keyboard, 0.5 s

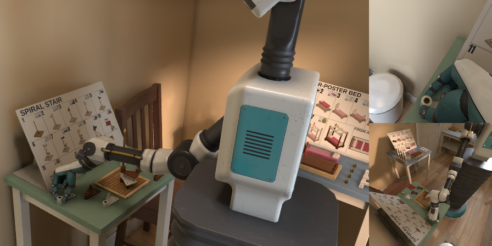R -326 851 1165, -15 91 -39, -93 0 37, 5, tips 15 32 124, 16 59 125, 7 44 67, -10 41 59, -21 41 54. Base. Camera 872, 4 42 91, 99 -10 0

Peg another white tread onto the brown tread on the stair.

> d19 r73 w6 e3 x5
